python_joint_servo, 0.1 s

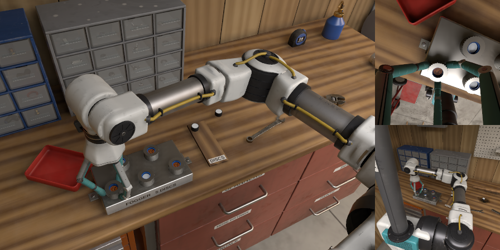R joints 97 -1 -83 94 92 -97 -159, 501 199 51, 0 0 -100, -27 -96 0, 37, tips 0 -25 199, 22 14 199, -20 12 199. Torso joints 278. Camera 64 313 725, 56 -42 -72, -57 -82 4
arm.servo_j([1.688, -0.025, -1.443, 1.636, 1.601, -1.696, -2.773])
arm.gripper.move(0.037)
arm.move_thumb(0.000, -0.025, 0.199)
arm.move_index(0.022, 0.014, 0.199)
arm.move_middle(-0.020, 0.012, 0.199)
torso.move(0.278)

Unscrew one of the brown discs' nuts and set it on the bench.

arm.servo_j([1.704, -0.025, -1.460, 1.639, 1.604, -1.681, -2.350])
arm.gripper.move(0.039)
arm.move_thumb(0.000, -0.027, 0.199)
arm.move_index(0.024, 0.014, 0.199)
arm.move_middle(-0.020, 0.012, 0.198)
